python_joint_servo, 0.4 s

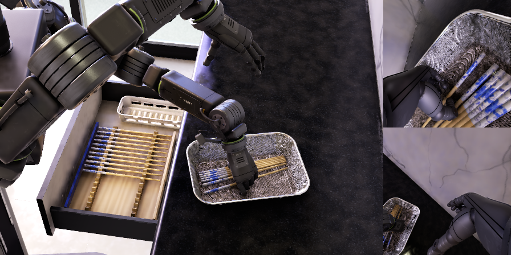R joints 147 16 -121 96 -73 71 -102, 508 -35 659, -1 0 -100, 98 -17 -1, 81, tips 13 -10 103, 18 89 104, 3 90 105, -11 90 102, -24 88 86. L joints 45 17 -56 72 -124 59 139, 564 31 198, 14 15 -98, -25 96 11, 12, tips 14 -22 90, 15 -56 90, 5 -37 61, -8 -33 55, -18 -33 49. Torso joints 787. Base. Camera 371 -892 1362, 5 70 -71, 100 -6 1
right.servo_j([2.572, 0.284, -2.104, 1.670, -1.267, 1.235, -1.772])
right.gripper.move(0.081)
right.move_thumb(0.013, -0.010, 0.103)
right.move_index(0.018, 0.089, 0.104)
right.move_middle(0.003, 0.090, 0.105)
right.move_ring(-0.011, 0.090, 0.102)
right.move_little(-0.024, 0.088, 0.086)
left.servo_j([0.778, 0.301, -0.983, 1.250, -2.169, 1.031, 2.427])
left.gripper.move(0.012)
left.move_thumb(0.014, -0.022, 0.090)
left.move_index(0.015, -0.056, 0.090)
left.move_middle(0.005, -0.037, 0.061)
left.move_ring(-0.008, -0.033, 0.055)
left.move_little(-0.018, -0.033, 0.049)
torso.move(0.787)
base.move(0.000, 0.000, 0.000)

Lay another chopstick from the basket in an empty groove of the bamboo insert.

right.servo_j([2.572, 0.284, -2.104, 1.669, -1.267, 1.236, -1.773])
left.servo_j([0.788, 0.291, -0.982, 1.219, -2.149, 1.061, 2.427])
left.gripper.move(0.005)
left.move_thumb(0.014, -0.026, 0.089)
left.move_index(0.015, -0.052, 0.090)
left.move_middle(0.005, -0.037, 0.057)
left.move_ring(-0.008, -0.033, 0.051)
left.move_little(-0.017, -0.033, 0.046)
